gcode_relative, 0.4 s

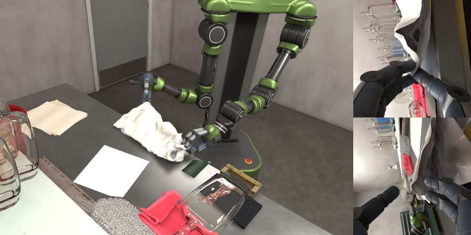R 361 -553 853, 98 -6 -20, -20 1 -98, 36, tips 0 -27 145, 12 26 147, -12 26 147. L 616 -404 794, 42 -91 -6, 17 14 -98, 0, tips 0 8 145, 12 -3 146, -12 -2 147. Camera 1350 -570 1403, -83 13 -55, 11 99 7

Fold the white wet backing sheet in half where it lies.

T1 G91 G1 X22.8 Y-1.6 Z-6.5 A0.0 B0.0 C0.0 S35.7
